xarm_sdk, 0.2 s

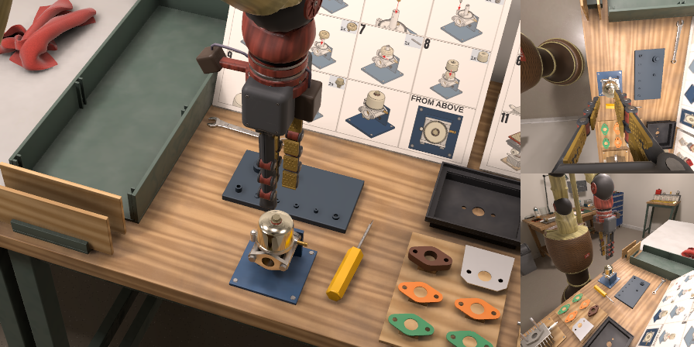R 535 -174 183, 1 -1 -100, 99 -12 1, 30. Base. Camera -183 -324 947, 68 16 -71, 25 -97 2
arm.set_servo_cartesian([534.8, -173.5, 183.0, 179.6, 0.6, 83.0])
arm.set_gripper_position(193)
base.move(0.0, 0.0, 0.0)

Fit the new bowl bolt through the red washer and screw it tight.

arm.set_servo_cartesian([526.3, -173.1, 212.5, 180.2, 0.3, 83.0])
arm.set_gripper_position(390)
base.move(-0.1, -0.1, 0.0)
